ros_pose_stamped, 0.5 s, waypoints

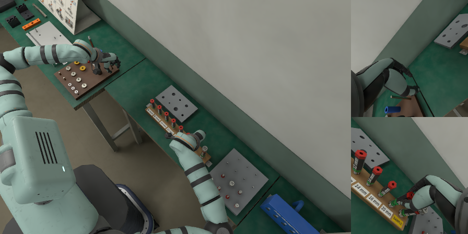R 552 -124 903, 1 1 -100, 100 0 1, 5, tips 14 27 104, 13 51 105, 6 38 52. L 520 378 952, 0 0 -100, -100 1 0, 17, tips 13 -19 104, 13 -60 106, 5 -37 62. Base. Camera 245 -327 1836, 31 33 -89, 72 -69 0
right_pose: {position: {x: 0.5524, y: -0.1244, z: 0.9035}, orientation: {x: -0.708, y: -0.706, z: -0.005, w: 0.000}}
right_gripper: {position: 0.0052}
right_thumb: {thumb_x: 0.0138, thumb_y: 0.0267, thumb_z: 0.1045}
right_index: {index_x: 0.0129, index_y: 0.0511, index_z: 0.1055}
right_middle: {middle_x: 0.0058, middle_y: 0.0377, middle_z: 0.0524}
left_pose: {position: {x: 0.5203, y: 0.3776, z: 0.9522}, orientation: {x: 0.704, y: -0.710, z: 0.000, w: 0.001}}
left_gripper: {position: 0.0171}
left_thumb: {thumb_x: 0.0128, thumb_y: -0.0188, thumb_z: 0.1044}
left_index: {index_x: 0.0133, index_y: -0.0602, index_z: 0.1056}
left_middle: {middle_x: 0.0053, middle_y: -0.0367, middle_z: 0.0621}
base: {forward: 0.0000, left: 0.0000, turn_left: 0.000}

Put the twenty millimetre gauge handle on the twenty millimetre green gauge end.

right_pose: {position: {x: 0.5530, y: -0.1246, z: 0.8936}, orientation: {x: -0.708, y: -0.706, z: -0.005, w: 0.001}}
right_gripper: {position: 0.0000}
right_thumb: {thumb_x: 0.0150, thumb_y: 0.0379, thumb_z: 0.1013}
right_index: {index_x: 0.0149, index_y: 0.0401, index_z: 0.1023}
right_middle: {middle_x: 0.0058, middle_y: 0.0372, middle_z: 0.0531}
left_pose: {position: {x: 0.5203, y: 0.3774, z: 0.9522}, orientation: {x: 0.704, y: -0.710, z: -0.001, w: 0.002}}
left_gripper: {position: 0.0173}
left_thumb: {thumb_x: 0.0129, thumb_y: -0.0186, thumb_z: 0.1044}
left_index: {index_x: 0.0132, index_y: -0.0597, index_z: 0.1056}
left_middle: {middle_x: 0.0053, middle_y: -0.0368, middle_z: 0.0623}
base: {forward: -0.0001, left: 0.0002, turn_left: 0.000}
